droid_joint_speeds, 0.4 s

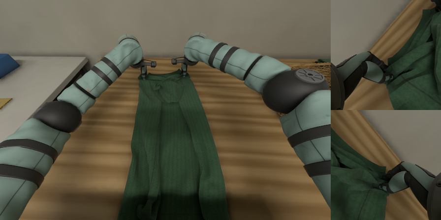R joints 111 36 -81 50 90 -70 65, 788 -98 16, 0 0 -100, 100 0 0, 2, tips 12 30 104, 18 43 106, 2 46 104. L joints 93 31 -39 61 67 -94 67, 766 107 17, 0 0 -100, -100 0 0, 1, tips 13 -29 105, 18 -42 106, 4 -43 106. Torso joints 82. Base. Head 0 30. Camera 274 0 361, 62 0 -78, 0 -100 0

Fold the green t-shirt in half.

[0.09, 0.14, 0.02, 0.24, -0.07, -0.05, 0.15, 1.00, 0.000, 0.000, 0.000, -0.003, -0.004, -0.003, 0.000, 0.000, 0.000, 0.06, 0.06, 0.04, 0.13, 0.00, -0.09, 0.07, 1.00, 0.000, 0.000, 0.000, 0.000, 0.000, 0.000, 0.000, 0.000, 0.000, 0.001, 0.000, 0.000, 0.000, 0.00, 0.00]
